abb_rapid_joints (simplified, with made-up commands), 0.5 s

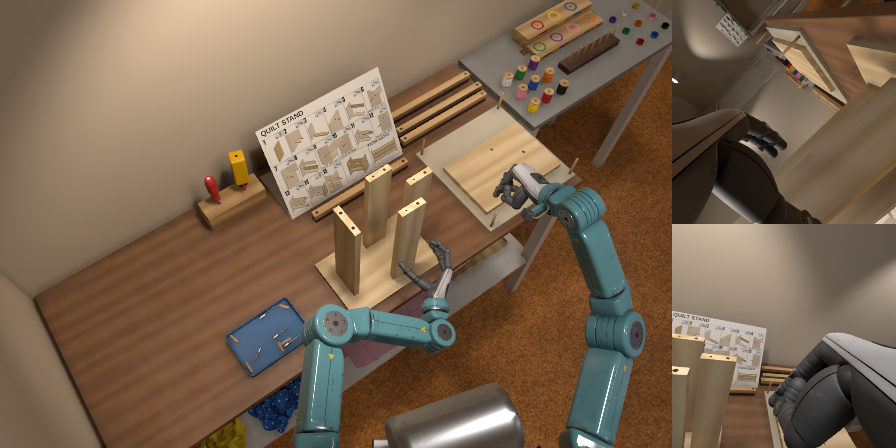R joints 104 27 -44 70 -113 82 -143, 656 -156 1260, 16 45 -88, 97 6 21, 0, tips 21 44 80, 17 47 124, 6 43 75. L joints 99 2 -115 92 -2 -88 24, 628 -1 1019, 82 57 2, -57 82 2, 84, tips 15 3 124, 21 -96 126, 4 -96 125. Torso joints 266. Base. Camera -90 180 2397, 51 2 -86, 0 -100 -2
T_ROB_R: MoveAbsJ [103.7,27.5,-43.7,70.4,-113.0,81.9,-142.5], v10, fine, tool0;
T_ROB_R: g_MoveTo 0.0;
T_ROB_R: Set_thumb [21.3,44.4,80.4];
T_ROB_R: Set_index [17.3,47.2,124.3];
T_ROB_R: Set_middle [6.0,43.5,74.7];
T_ROB_L: MoveAbsJ [99.4,1.9,-115.4,91.7,-1.9,-88.2,24.1], v10, fine, tool0;
T_ROB_L: g_MoveTo 83.7;
T_ROB_L: Set_thumb [15.2,2.5,124.4];
T_ROB_L: Set_index [20.7,-96.1,125.6];
T_ROB_L: Set_middle [3.7,-96.4,125.2];
Set_torso [265.6];
Set_base [0.0,0.0,0.0];

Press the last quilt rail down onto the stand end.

T_ROB_R: MoveAbsJ [107.8,11.2,-54.1,66.2,-126.3,78.2,-140.7], v300, fine, tool0;
T_ROB_R: Set_thumb [21.9,44.6,81.1];
T_ROB_R: Set_index [17.1,48.3,125.2];
T_ROB_R: Set_middle [5.9,43.5,74.6];
T_ROB_L: MoveAbsJ [99.5,2.0,-115.3,91.9,-1.8,-88.2,24.0], v10, fine, tool0;
T_ROB_L: g_MoveTo 83.6;
T_ROB_L: Set_thumb [15.3,2.4,124.4];
T_ROB_L: Set_index [20.8,-95.5,125.5];
T_ROB_L: Set_middle [3.8,-95.7,125.2];
Set_torso [264.5];
Set_base [0.1,0.3,0.0];
